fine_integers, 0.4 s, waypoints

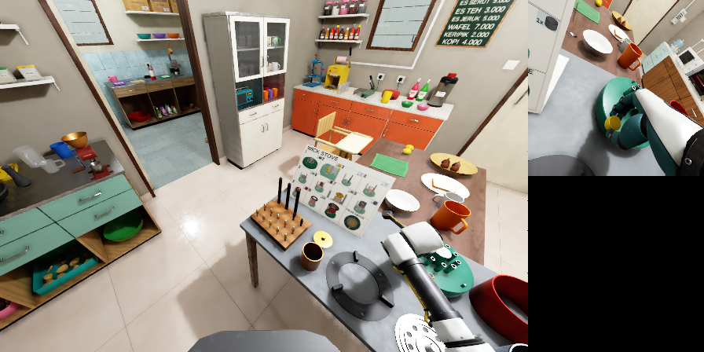R 402 -531 91, 1 0 -100, 45 -89 0, 22, tips 15 28 124, 24 65 125, 6 64 125, -10 42 56, -22 42 51. Base. Head -1 39. Camera 80 -7 727, 77 -1 -64, -2 -100 0
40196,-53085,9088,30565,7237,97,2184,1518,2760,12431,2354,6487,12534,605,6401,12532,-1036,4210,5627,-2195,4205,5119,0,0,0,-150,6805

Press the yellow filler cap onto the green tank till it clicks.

36978,-55408,9771,31296,2684,-7,688,1616,3914,12143,2258,5836,12351,597,5830,12334,-1057,4230,5617,-2130,4130,5170,-19,0,0,-150,6805
